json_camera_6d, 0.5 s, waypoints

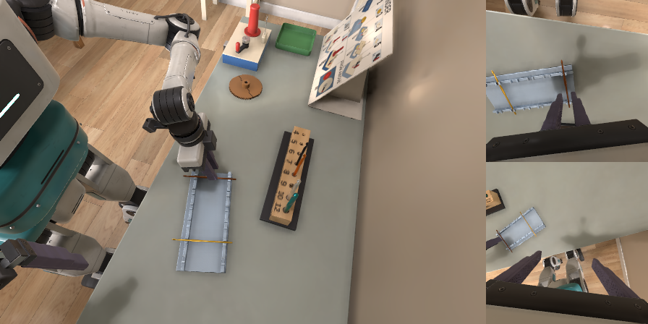R -293 195 356, -1 42 91, -68 67 -31, 128. L -82 24 686, 18 50 85, 4 -87 50, 22. Base. Camera 678, 7 -49 -87
{"right": {"position": [-0.293, 0.195, 0.356], "rotation": [0.735, 0.618, -0.277, -0.678, 0.666, -0.311], "gripper": 0.128}, "left": {"position": [-0.082, 0.024, 0.686], "rotation": [-0.984, 0.053, 0.173, 0.040, -0.867, 0.497], "gripper": 0.022}, "base": [0.000, 0.000, 0.000]}

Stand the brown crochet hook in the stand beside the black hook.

{"right": {"position": [-0.293, 0.194, 0.356], "rotation": [0.735, 0.619, -0.277, -0.678, 0.666, -0.311], "gripper": 0.128}, "left": {"position": [-0.085, 0.043, 0.719], "rotation": [-0.984, 0.053, 0.171, 0.040, -0.867, 0.497], "gripper": 0.022}, "base": [0.000, 0.000, 0.000]}
